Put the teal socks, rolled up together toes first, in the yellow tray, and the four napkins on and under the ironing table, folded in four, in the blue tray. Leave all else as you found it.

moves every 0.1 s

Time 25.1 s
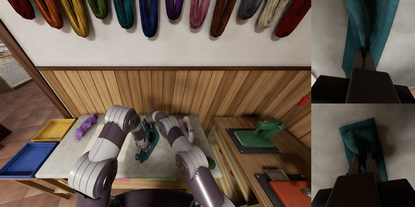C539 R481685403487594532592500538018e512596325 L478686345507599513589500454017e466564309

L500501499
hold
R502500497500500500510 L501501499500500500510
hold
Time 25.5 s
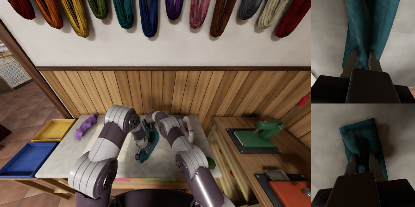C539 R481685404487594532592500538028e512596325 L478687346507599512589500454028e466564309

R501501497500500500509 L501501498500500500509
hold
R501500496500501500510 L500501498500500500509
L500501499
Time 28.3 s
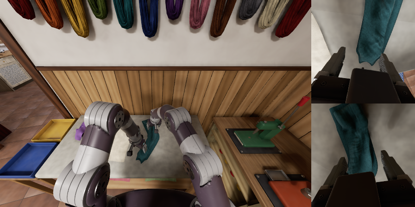C539 R493672388491596528596501529080e518573317 L467673342505599509588500453080e458553301

R529499466495507498500 L476497492498500502500
R528499466494507498500 L476497492498500502500
R528498467494508499500 L476497492497500502500
R528499467494508499500 L476497492
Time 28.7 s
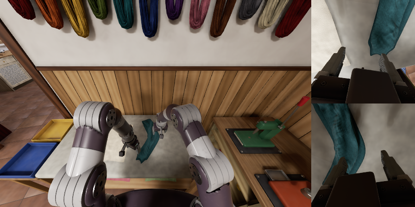C538 R505671374495598521598502518080e523565311 L457671340503600506588500453080e452552299

R528499467495507498500 L476497492498500502500
R528498468495507498500 L476497492498500502500
R527498467494507499500 L476497492497500502500
R527499467494508499500 L476498492497500502500
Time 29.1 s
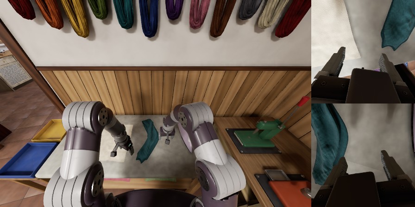C538 R517670361498599514600501507080e529558306 L446670337501600502588500453080e447550298

R526499469495507498500 L478498493498500502500
R517500480497504498500 L486498495
hold
R501501497499501500500 L500501498
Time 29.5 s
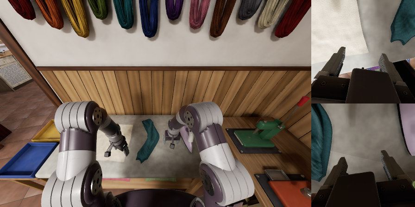C538 R524669353500599510600500501080e532555303 L440669335500600501588500453080e444550297

hold
hold
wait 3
R501501498
hold
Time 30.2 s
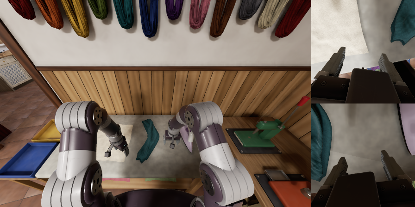C538 R524670353500600510600500500080e532555303 L440669335500600500588500453080e444550297

hold
hold
R488500494501493500497 L494500496501502499500
R476500490502486500500 L489500494502504498500
R471501488502484501496 L487500492503504498500
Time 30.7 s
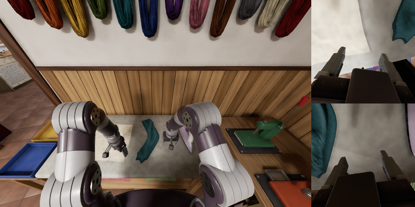C539 R519670351499599511599500510077e529555302 L438669334501600502587500451080e442550296

R471501488502484501500 L487501492503504498500
R471501488502483501497 L487501493503505498500
R471501488502483501495 L487500493503505499500
R472501488502484501497 L487500492503505499500
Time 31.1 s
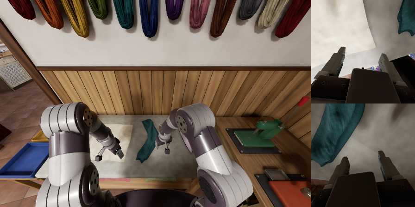C538 R506670347495599513594500534068e524555299 L432669332505600506583500445080e438549293

R472501488502484501496 L487500492503505498500
R471501487502484501500 L487501492503504498500
R472502487502484501497 L488501492503504498500
R473505488503484501500 L491501492503505498500
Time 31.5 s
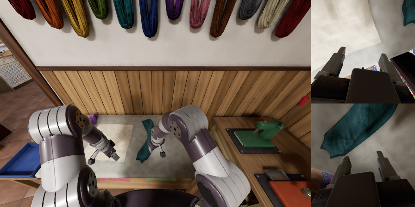C538 R494670342491599514583499556061e518555296 L427669329508599510580499440080e434549290

R475507488503484501500 L493501492503505498500
R476508488504484501500 L495501491503504498500
R476508487504485501495 L495501492503504497500
R476508487504485501500 L495501492503504497500
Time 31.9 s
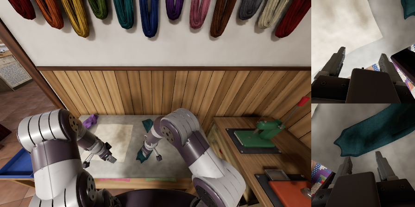C538 R484673338487598517569497572056e512557295 L424669327512598514576500435080e432550286

R475509487504484501500 L495501492503504498500
R475509486504484501500 L495500492504504498500
R475509487504486501500 L496501493503504498500
R480516493502491500500 L498501494502502499500
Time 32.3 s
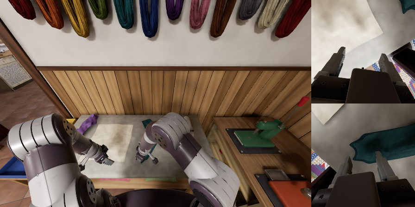C538 R472677333481596519549493587056e506561293 L422669325518597518571500430080e430551283

R487523499501497500497
R493516501 L501501498500500500500
hold
hold
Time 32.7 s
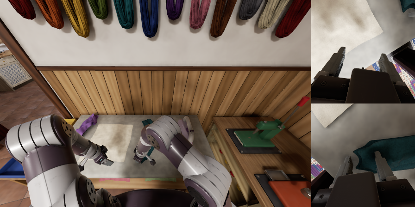C538 R468684333480596518546492589053e502566296 L421669324518597518571500430080e430551282

hold
hold
hold
hold
hold
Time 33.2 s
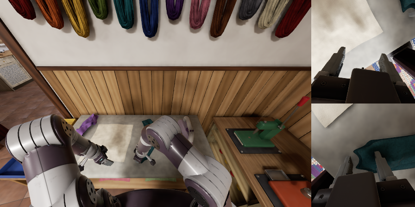C538 R468683333480596519546492588053e502566296 L421669324518597518571500430080e430551283

R500500498
hold
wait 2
R499504499
R500507499
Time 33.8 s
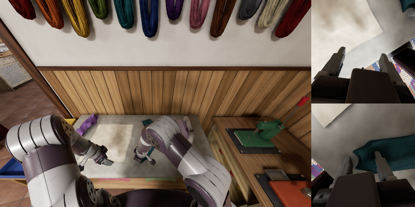C538 R469685334480596519546492588053e502566296 L421669324518597518571500430080e430551283

R500508499501500499500
R499507498
hold
R499504497501501499500
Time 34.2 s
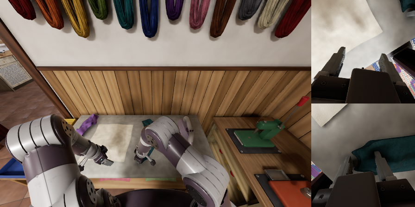C538 R469686334481596519546492588053e501568297 L421669324518597519571500430080e429551283

L500501499
hold
hold
hold
R499503497
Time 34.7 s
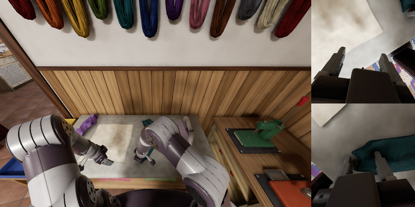C538 R469686334481596519546492588053e501568297 L421669325518597518571500430080e429551283

hold
R499502497
hold
hold
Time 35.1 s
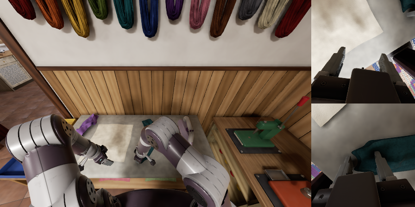C538 R469686334481596519546492588053e501568297 L421669325518597518571500430080e429551283

R499503497
hold
R499502497
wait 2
R499503497
hold
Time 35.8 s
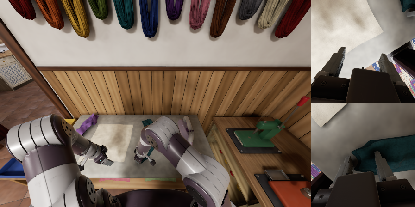C538 R469686334481596519546492588053e501568297 L421669325518597518571500430080e429551283

hold
R499502497
hold
hold
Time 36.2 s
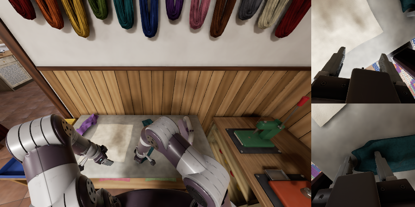C538 R469686334481596519546492588053e501568297 L421669325518597518571500430080e429551283

R499502498
R500501500
R500502501500500500494 L501501498
R501502500
